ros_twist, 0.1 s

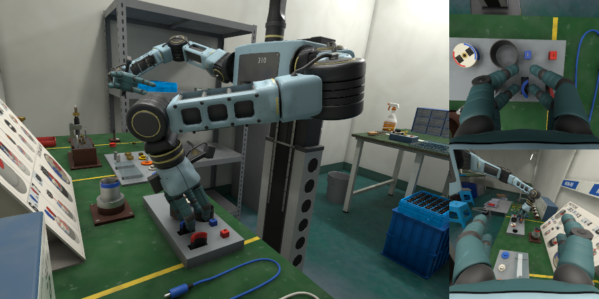R 449 -239 288, 2 100 -7, 98 -1 20, 112, tips 19 -66 131, 19 66 131, -19 66 131, -19 -66 131. L 460 249 52, -38 0 -93, 0 100 0, 15, tips 19 16 131, 19 -16 131, -19 -16 131, -19 16 131. Base. Camera 680 663 323, -55 -79 -26, -83 55 6

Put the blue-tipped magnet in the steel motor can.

right_twist: {linear: {x: 0.000, y: 0.000, z: 0.000}, angular: {x: 0.00, y: 0.00, z: 0.00}}
right_gripper: {position: 0.112}
right_thumb: {thumb_x: 0.000, thumb_y: 0.000, thumb_z: 0.000}
right_index: {index_x: 0.000, index_y: 0.000, index_z: 0.000}
right_middle: {middle_x: 0.000, middle_y: 0.000, middle_z: 0.000}
right_ring: {ring_x: 0.000, ring_y: 0.000, ring_z: 0.000}
left_twist: {linear: {x: -0.001, y: -0.014, z: -0.007}, angular: {x: 0.00, y: 0.00, z: 0.00}}
left_gripper: {position: 0.009}
left_thumb: {thumb_x: 0.000, thumb_y: -0.048, thumb_z: -0.003}
left_index: {index_x: 0.000, index_y: 0.053, index_z: -0.001}
left_middle: {middle_x: 0.000, middle_y: 0.051, middle_z: -0.001}
left_ring: {ring_x: 0.000, ring_y: -0.051, ring_z: -0.001}
cmd_vel: {linear: {x: 0.000, y: 0.000}, angular: {z: 0.00}}
